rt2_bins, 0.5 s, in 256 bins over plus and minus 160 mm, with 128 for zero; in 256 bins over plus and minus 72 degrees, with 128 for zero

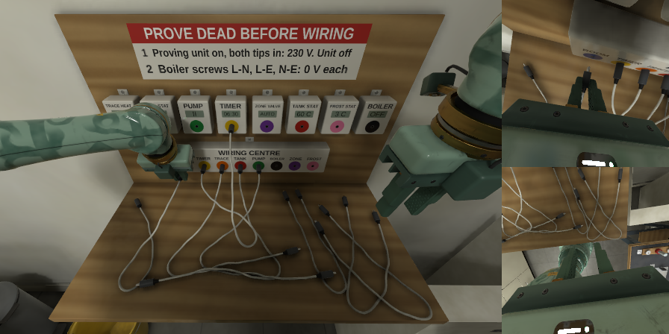R 344 -206 366, 14 2 -99, 8 -100 -1, 32. L 579 188 213, 41 -1 -91, 0 -100 1, 13. Base. Head 0 39. Camera 150 0 591, 78 0 -63, 0 -100 0

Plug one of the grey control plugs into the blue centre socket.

0 128 128 128 128 128 128 180 146 126 128 128 128 128 255 128 128 128 128 128
